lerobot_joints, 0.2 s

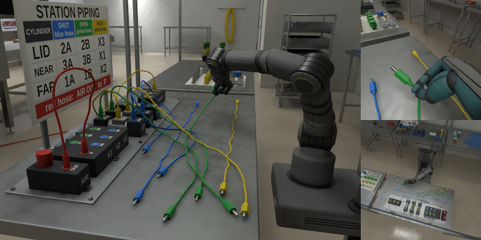R joints 103 -39 73 108 -5 66 131, 399 -183 71, 48 -43 -76, -78 -61 -15, 0, tips 11 40 96, 17 28 96, 5 36 63. Torso joints 349. Base. Camera 293 1011 357, 19 -93 -31, -98 -20 0
{"j1.pos": 103.1, "j2.pos": -38.7, "j3.pos": 72.7, "j4.pos": 108.0, "j5.pos": -5.4, "j6.pos": 65.8, "j7.pos": 131.4, "grip.pos": 0, "thumb_x.pos": 10.8, "thumb_y.pos": 40.1, "thumb_z.pos": 95.5, "index_x.pos": 17.1, "index_y.pos": 27.8, "index_z.pos": 95.9, "middle_x.pos": 4.9, "middle_y.pos": 36.3, "middle_z.pos": 62.7, "t1.pos": 349.2, "forward.pos": 0.0, "left.pos": 0.0, "turn_left.pos": 0.0}

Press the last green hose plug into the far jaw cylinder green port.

{"j1.pos": 109.7, "j2.pos": -40.2, "j3.pos": 78.7, "j4.pos": 109.4, "j5.pos": -4.1, "j6.pos": 65.7, "j7.pos": 135.6, "grip.pos": 49, "thumb_x.pos": 11.8, "thumb_y.pos": 11.1, "thumb_z.pos": 101.5, "index_x.pos": 10.1, "index_y.pos": 90.8, "index_z.pos": 102.9, "middle_x.pos": 4.9, "middle_y.pos": 36.2, "middle_z.pos": 62.7, "t1.pos": 349.2, "forward.pos": 0.0, "left.pos": 0.2, "turn_left.pos": 0.0}
